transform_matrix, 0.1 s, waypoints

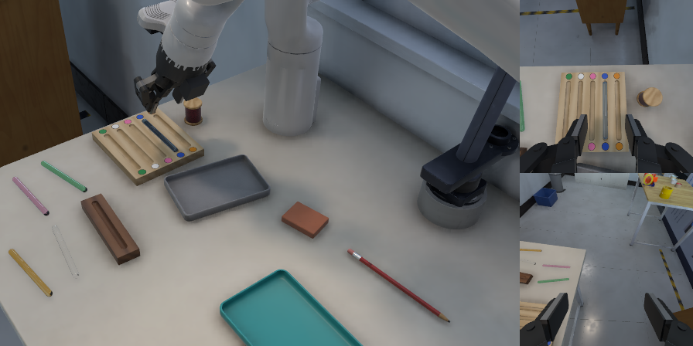R 333 -605 270, 80 -1 -60, 7 -99 11, 85. L 283 -390 110, 0 -48 -88, -100 1 -1, 46. Camera 713 341 688, -50 -56 -66, -77 63 5
right matrix: 0.600 0.075 0.796 0.333 0.135 -0.991 -0.009 -0.605 0.788 0.113 -0.605 0.270; gripper: 0.085
left matrix: -0.015 -1.000 -0.003 0.283 -0.878 0.015 -0.479 -0.390 0.479 -0.005 -0.878 0.110; gripper: 0.046

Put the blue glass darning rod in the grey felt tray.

right matrix: 0.600 0.075 0.796 0.333 0.135 -0.991 -0.009 -0.606 0.788 0.113 -0.605 0.270
left matrix: -0.022 -1.000 -0.002 0.284 -0.880 0.021 -0.474 -0.404 0.474 -0.009 -0.881 0.070; gripper: 0.020
